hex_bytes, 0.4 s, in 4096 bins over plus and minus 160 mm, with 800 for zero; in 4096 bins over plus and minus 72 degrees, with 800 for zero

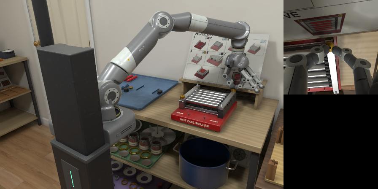R 469 484 1216, 4 100 5, 72 1 -69, 4, tips 0 -15 176, 30 125 157, 0 12 177, -30 125 157. Base. Camera 620, -2 39 92, 100 5 0

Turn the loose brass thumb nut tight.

7EB7FA806803804D25F68800800800800800800800800800800800800800800800
